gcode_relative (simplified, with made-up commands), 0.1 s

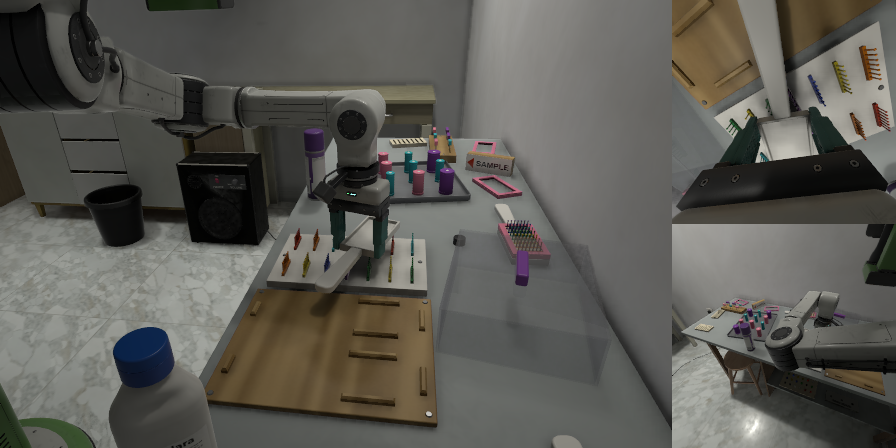R 619 282 918, 0 0 -100, -95 32 0, 67. Base. Camera 699 -419 1314, -15 88 -45, 99 15 -3

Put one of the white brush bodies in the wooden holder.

G91 G1 X-1.7 Y-13.8 Z0.7 A-0.1 B-0.3 C-7.6 S61.6
